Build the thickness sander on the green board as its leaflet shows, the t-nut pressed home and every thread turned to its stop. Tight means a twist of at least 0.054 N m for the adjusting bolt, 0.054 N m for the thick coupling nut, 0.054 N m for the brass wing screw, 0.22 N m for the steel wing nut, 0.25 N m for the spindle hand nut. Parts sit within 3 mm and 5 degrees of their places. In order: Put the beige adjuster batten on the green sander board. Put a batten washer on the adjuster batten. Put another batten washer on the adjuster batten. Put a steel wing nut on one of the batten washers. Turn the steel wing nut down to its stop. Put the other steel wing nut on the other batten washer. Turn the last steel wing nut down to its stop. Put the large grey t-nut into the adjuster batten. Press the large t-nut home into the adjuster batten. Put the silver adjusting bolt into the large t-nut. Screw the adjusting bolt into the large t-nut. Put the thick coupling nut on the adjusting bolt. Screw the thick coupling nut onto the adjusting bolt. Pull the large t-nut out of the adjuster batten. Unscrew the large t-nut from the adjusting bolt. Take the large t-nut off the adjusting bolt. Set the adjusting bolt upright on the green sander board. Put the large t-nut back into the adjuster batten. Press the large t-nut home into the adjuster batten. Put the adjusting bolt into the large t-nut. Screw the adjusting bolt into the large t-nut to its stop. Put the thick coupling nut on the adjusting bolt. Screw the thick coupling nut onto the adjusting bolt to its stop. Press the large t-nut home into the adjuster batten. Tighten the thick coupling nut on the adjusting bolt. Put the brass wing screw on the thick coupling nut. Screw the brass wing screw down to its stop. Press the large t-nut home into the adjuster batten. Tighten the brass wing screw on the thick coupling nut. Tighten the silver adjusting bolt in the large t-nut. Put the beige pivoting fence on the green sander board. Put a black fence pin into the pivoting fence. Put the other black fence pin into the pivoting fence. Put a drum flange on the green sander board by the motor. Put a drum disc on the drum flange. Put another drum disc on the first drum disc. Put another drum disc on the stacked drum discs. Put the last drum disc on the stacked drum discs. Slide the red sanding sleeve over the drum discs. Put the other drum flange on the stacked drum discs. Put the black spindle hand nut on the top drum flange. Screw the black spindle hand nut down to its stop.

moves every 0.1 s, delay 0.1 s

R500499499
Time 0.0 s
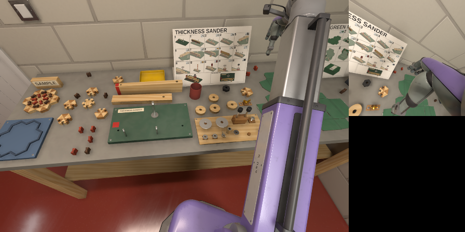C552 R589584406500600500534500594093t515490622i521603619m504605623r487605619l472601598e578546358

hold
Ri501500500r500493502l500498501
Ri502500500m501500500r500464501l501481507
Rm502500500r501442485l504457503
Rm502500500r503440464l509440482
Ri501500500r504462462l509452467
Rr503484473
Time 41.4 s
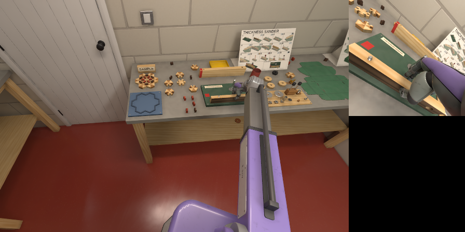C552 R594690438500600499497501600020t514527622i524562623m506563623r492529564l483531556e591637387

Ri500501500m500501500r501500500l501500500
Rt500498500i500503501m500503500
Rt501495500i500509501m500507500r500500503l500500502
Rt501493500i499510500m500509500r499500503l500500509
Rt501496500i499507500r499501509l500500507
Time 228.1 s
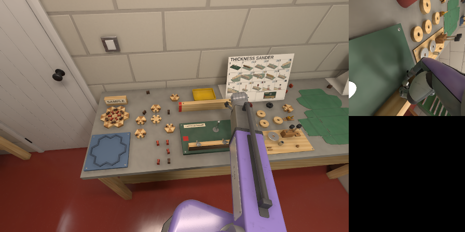C552 R581695362461572442585552507009t515527621i515568623m507533576r492528570l483530560e568638361

R501499499r499502505l499501506
Rt500501500i500499500m500502507r499502505l500501504
Rm500501504r500501503l500501502
R501500499500500501500i500499500m500501503r500501502l500501504
R501500499499500508500t500504500i500496499
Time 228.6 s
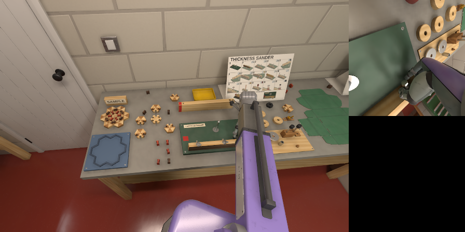C552 R581694362453566441579562507011t515526622i515569623m506536585r491531577l482531568e578638363

R502500499499500514500i501494499
R502500499499500511500t500504500
R502500499t500504500i500501500
hold
R500499499500500497500t500503500
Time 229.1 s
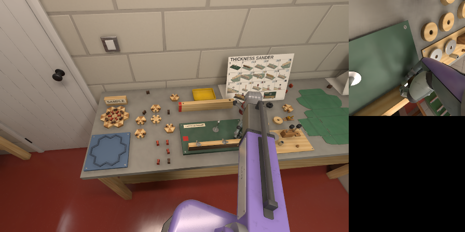C552 R581694362445558441569572506004t515532622i516565622m506536586r491532578l482532570e584639364

R498498499502500483500
R496496499503500467500i500503500
R494496498506501457500t500506498i500498500m500499498r500499497l501500499
R493497498508501455500t501511496i501492499m500498496r500499496l502499496
R493498498510500455500t501512495i501490498m500498496r500499496
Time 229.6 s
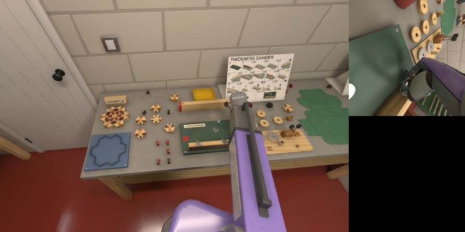C552 R581694362475579445594534507002t515534621i516566622m506536586r491531577l482532569e567638361

R493499498510499455500t501512496i501491498m500498496r500499496l502499496
R494500498510499454500t502511496m500498496r500499496l502500496
R494501498508499457500m500499496r500499496l501500496
R496501499505499472500m500499496r500499496l501499496
R499500500502499488500m500499496r500499496l500500497
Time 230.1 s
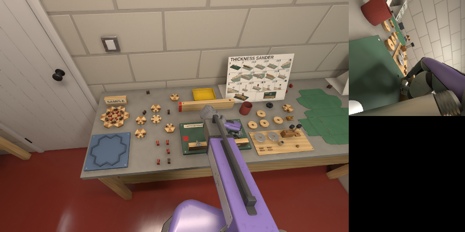C552 R580694362539581457591460508000t515535621i516563622m506533579r492530572l484530562e538653354

Rt501508498i501493499m500499496r500499496l500500497
Rt501510497i501492499m500499496r500499496
Rt501512496m500499496r500500496l500501498
Rt501506498i501496499m500500499r500500499l501500500
R501500499t501500500i500501500m500501502r500500502l500500501
R503499499498501512500t500499500
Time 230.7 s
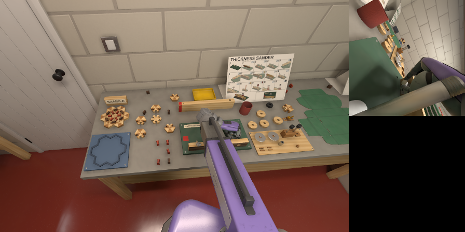C552 R580694362543580458589456508000t514535621i516563622m507532573r492529567l483531558e535657354

R506499500494501531500i500501500m500500502
R509498500491501546500t500499500i500501500
R509498501489501552500t500499500
R508499501490500553500t500495499i500505500m500500501l500500501
R508501502491499554500t500490499i499507500m500501503r500501504l500501506
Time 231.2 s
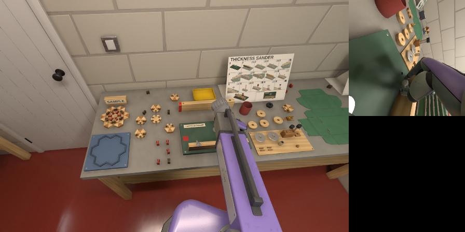C552 R581695362497586448599508508001t515532622i516565623m507533576r492529569l483530559e553642358

R507501501494499543500t500490500i499507500m500502505r500502506l500501508
R505499500497499524500t501494501i500504500m500502506l500501505
Ri500501500m500503505r500501503l500500502
R500499499t500500501m500501503r499501503l500501502
Rt500501500m500501503l499501505
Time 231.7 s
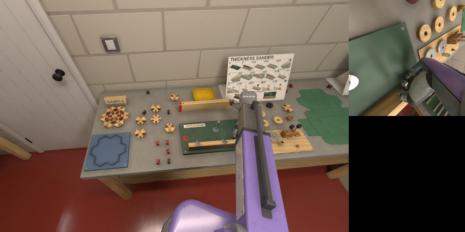C552 R581694362453566441578562507016t515522622i515572623m507535583r492530575l483531566e578638363

hold
Rm500501502
R501500499500501504500t500504500i500495500
R502501499499501511500t500507500i500493499
R502501499499500513500t500510500i501493499
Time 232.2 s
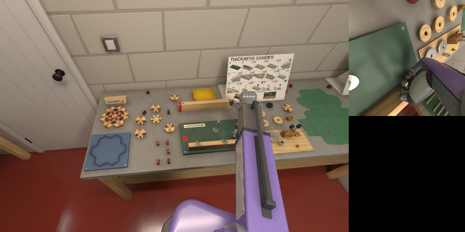C552 R581694362452565441577563506015t515524622i515571623m507536586r491531578l482532570e579638363

Rt500504500
Rt500504500i500500501
hold
hold
Ri500497500
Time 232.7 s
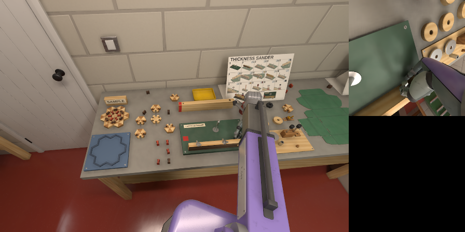C552 R581694362445559440570571506003t515532622i516565623m507537586r491531578l482532570e584639364

R499498499501500491500t500502499
R497497499502500475500t500508498i501493499m500499498r500499497l501500499
R495496498504500461500t501513496i502489498m500498496r501499496l502499496
R494496498507501456500t502514495i502488497m500498496
R493497498509501455500t502514495i502487497m500498496r500499496l502500496
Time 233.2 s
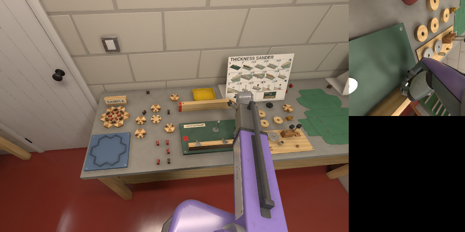C552 R581694362464573442587548507000t515534622i516562622m507536584r491531577l482532568e571638362

R493499498510500455500t501511497i501490498m500498496r500499496l501499496
R493500498510499455500t501510497i501491498m500499496r500499496l501499496
R493501498509499455500t501508498i500494499m500499496r500499496l501499496
R494501498507499464500t501506498i500496499m500499496r500499496l500500498
R497501499503499480500t501505499i500497500m500500497r500500496l500501500
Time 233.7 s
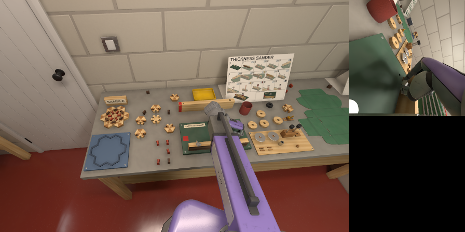C552 R580694362528585455596472508000t515534622i516562622m507533578r492529571l484530562e540650355

Rt501503499i500497500m500501500r500501498l500501502
Ri500498499m500501503r500501501l500501504
R501500499500500500500m500501505r500501502l500501505
Rt500503499i500499500m500501505r500500503l500501505
Ri500498500m500501502r500500501l500500502
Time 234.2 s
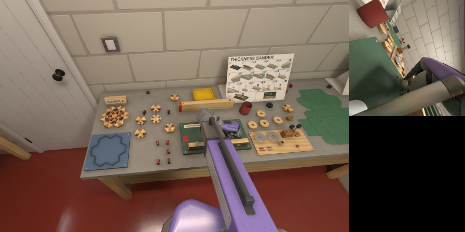C552 R580694362543580458589456508000t515534622i516563622m507534579r492530572l483531564e535657354

Rt500501500i500499500m500500499r500500499l500500499
R501499499499500504500t500499500i500499500m500499497r500500498l500500498
R504498500496501521500i500501500r500500498
R507498500493502539500t500499500
R509498500490501550500t500498500i500501500
R509499501489500553500t500497500i499503500
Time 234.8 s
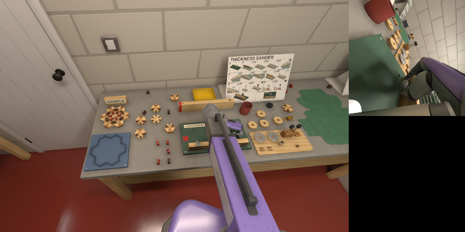C552 R580695362521586453598481508001t515533622i515565623m507534578r492530571l482531563e543648355

R509500502490499553500t500493500i499506500m500501502r500500502l500500502
R508501501493499550500i500504501m500501504r499501503
R506500500496499534500t500496500i500502500m500501505r499500504l500500502
Ri500499500m500501505r500501503l500501502
Rr500501503l500501502
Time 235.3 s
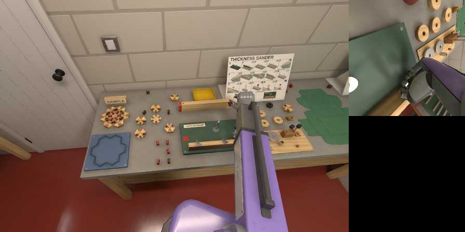C552 R581694362455567441580560507011t515526622i515570623m507534582r491531574l482531565e576638363

Rm499501503l500501505
Rr500500502
R501500499500500504500t500504500i500498500m500501502
R502501499499500512500t500506500i500496500m500501501l500500502
R502501500499501514500
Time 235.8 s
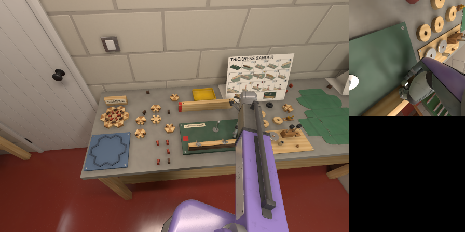C552 R581694362453565441578563507010t515527622i515568623m506536586r491531578l482532570e578638363

R502500500499501508500t500505500i501495500
Rt500502499i500498500
Rt501507498i501493499m500499498r500499497l500500499
R499498498501500490500t500501500i500498500m501500500r500500499l500501500
R497497498502500474500t501505499i501493499m500499499r500500498l500500499
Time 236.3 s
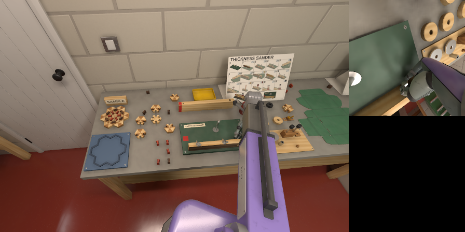C552 R581694362445558441569572506001t515533622i516563622m506536586r492531578l482532570e584639364

R494496498504500461500t501511496i502489497m500498496r500499496l501499497
R493496498507500456500t501513495i502487497l502499496
R493497498509500455500t501510496i501489497m500498496r500499496l502500496
R493498498510500455500t502511496i502488497m500498496r500499496l502500496
R493500498510500455500t502510496i502489497m500499496r500499496l501499496
